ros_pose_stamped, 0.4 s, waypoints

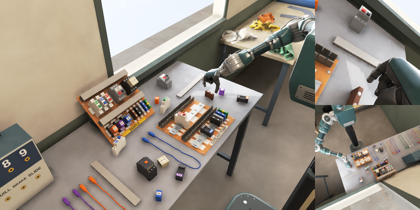R 516 -212 68, 0 -1 -100, 99 -11 0, 42, tips 15 8 124, 15 85 125, 7 44 75, -10 40 66, -21 39 59. Base. Camera 10 781 883, 51 -56 -65, -76 -65 -3
pose: {position: {x: 0.5164, y: -0.2124, z: 0.0685}, orientation: {x: 0.746, y: 0.666, z: -0.002, w: 0.003}}
gripper: {position: 0.0418}
thumb: {thumb_x: 0.0149, thumb_y: 0.0077, thumb_z: 0.1241}
index: {index_x: 0.0149, index_y: 0.0853, index_z: 0.1253}
middle: {middle_x: 0.0066, middle_y: 0.0437, middle_z: 0.0746}
ring: {ring_x: -0.0095, ring_y: 0.0400, ring_z: 0.0663}
little: {little_x: -0.0213, little_y: 0.0390, little_z: 0.0594}
base: {forward: 0.0000, left: 0.0000, turn_left: 0.000}

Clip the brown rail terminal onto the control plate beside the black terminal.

pose: {position: {x: 0.5143, y: -0.2121, z: 0.0380}, orientation: {x: 0.749, y: 0.663, z: -0.002, w: 0.003}}
gripper: {position: 0.0413}
thumb: {thumb_x: 0.0150, thumb_y: 0.0077, thumb_z: 0.1242}
index: {index_x: 0.0150, index_y: 0.0855, index_z: 0.1253}
middle: {middle_x: 0.0066, middle_y: 0.0437, middle_z: 0.0747}
ring: {ring_x: -0.0095, ring_y: 0.0405, ring_z: 0.0660}
little: {little_x: -0.0209, little_y: 0.0391, little_z: 0.0589}
base: {forward: 0.0001, left: 0.0000, turn_left: 0.000}
